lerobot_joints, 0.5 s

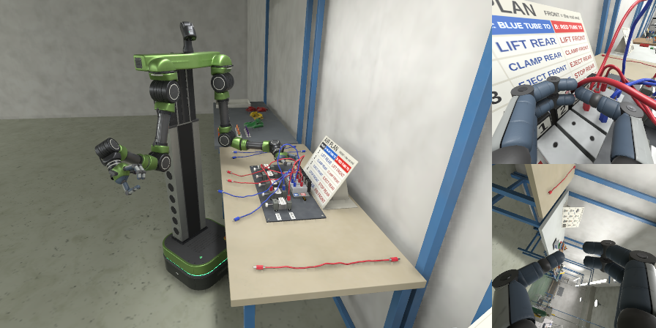R joints 75 13 114 40 -101 -80, 403 -612 281, 97 18 -16, 8 42 91, 24, tips 0 -21 130, 12 20 130, -12 20 131. L joints 19 -3 96 81 -65 8, 639 248 139, 99 -9 -10, -10 -99 -7, 0, tips 0 10 129, 12 -4 131, -12 -5 129. Torso joints 661. Base. Camera 1358 -1120 804, -58 71 -40, 78 63 0
{"right_j1.pos": 74.6, "right_j2.pos": 12.9, "right_j3.pos": 114.5, "right_j4.pos": 40.3, "right_j5.pos": -100.5, "right_j6.pos": -80.2, "right_grip.pos": 19, "right_thumb_x.pos": 0.0, "right_thumb_y.pos": -21.2, "right_thumb_z.pos": 129.6, "right_index_x.pos": 11.5, "right_index_y.pos": 19.8, "right_index_z.pos": 130.5, "right_middle_x.pos": -11.5, "right_middle_y.pos": 19.9, "right_middle_z.pos": 130.7, "left_j1.pos": 19.0, "left_j2.pos": -2.8, "left_j3.pos": 96.0, "left_j4.pos": 80.6, "left_j5.pos": -65.1, "left_j6.pos": 7.6, "left_grip.pos": 0, "left_thumb_x.pos": 0.0, "left_thumb_y.pos": 9.7, "left_thumb_z.pos": 129.2, "left_index_x.pos": 11.5, "left_index_y.pos": -4.4, "left_index_z.pos": 130.8, "left_middle_x.pos": -11.5, "left_middle_y.pos": -5.2, "left_middle_z.pos": 129.0, "t1.pos": 660.6, "forward.pos": 0.0, "left.pos": 0.0, "turn_left.pos": 0.0}

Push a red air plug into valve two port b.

{"right_j1.pos": 74.6, "right_j2.pos": 12.8, "right_j3.pos": 114.5, "right_j4.pos": 40.3, "right_j5.pos": -100.5, "right_j6.pos": -80.2, "right_grip.pos": 19, "right_thumb_x.pos": 0.0, "right_thumb_y.pos": -21.5, "right_thumb_z.pos": 129.1, "right_index_x.pos": 11.5, "right_index_y.pos": 19.9, "right_index_z.pos": 130.4, "right_middle_x.pos": -11.5, "right_middle_y.pos": 20.3, "right_middle_z.pos": 130.4, "left_j1.pos": 24.8, "left_j2.pos": -0.7, "left_j3.pos": 107.1, "left_j4.pos": 66.9, "left_j5.pos": -81.3, "left_j6.pos": 5.8, "left_grip.pos": 0, "left_thumb_x.pos": 0.0, "left_thumb_y.pos": 6.1, "left_thumb_z.pos": 127.3, "left_index_x.pos": 11.5, "left_index_y.pos": 0.2, "left_index_z.pos": 128.6, "left_middle_x.pos": -11.5, "left_middle_y.pos": -4.7, "left_middle_z.pos": 129.1, "t1.pos": 660.6, "forward.pos": 0.1, "left.pos": -0.2, "turn_left.pos": 0.0}
